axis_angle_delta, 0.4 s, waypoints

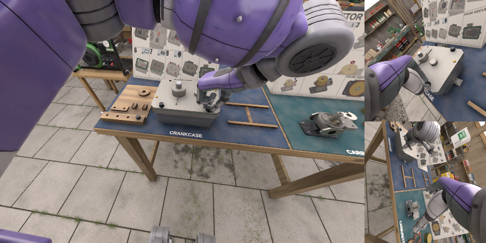R 348 -386 242, 27 -32 -91, 76 65 0, 96, tips 15 -12 123, 21 106 124, 4 106 125, -13 107 122. L 454 -35 105, 1 4 -100, -44 -90 -5, 0, tips 15 -36 124, 16 -58 125, 7 -43 70, -10 -40 61. Base. Camera 186 10 354, 63 8 -77, 13 -99 0

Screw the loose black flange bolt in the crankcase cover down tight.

right position: 0.0 0.0 0.0; thumb: 0.0 0.0 0.0
left position: 0.1 0.1 0.0; rotation: -0.01 -0.01 -1.00 47.2; gripper: 0.0; thumb: 0.1 -1.5 -0.5; index: 0.3 1.7 -0.6; middle: 0.0 0.0 -0.4; ring: 0.0 0.0 -0.3
base: 0.0 0.0 0.0
